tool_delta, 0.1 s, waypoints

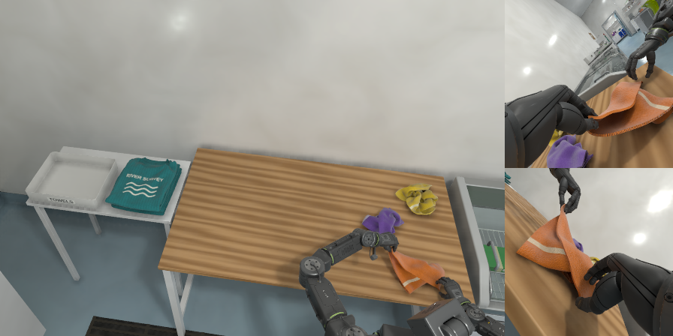R 852 1613 867, -11 82 56, -16 -58 80, 31, tips 12 18 104, 18 61 106, 3 61 106, -11 62 102, -23 64 92. L 653 1520 996, 41 91 9, -88 42 -20, 0, tips 13 -33 105, 19 -43 106, 4 -43 106, -11 -38 102, -24 -40 92. Base. Camera 1651, 2 72 69, 100 -3 0

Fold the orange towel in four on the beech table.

R500503515501500499501t500500500i500500500m500500500r500500500l500501500 L500500500t504466480i497520490m500510494r500499500l500499500 B500500500
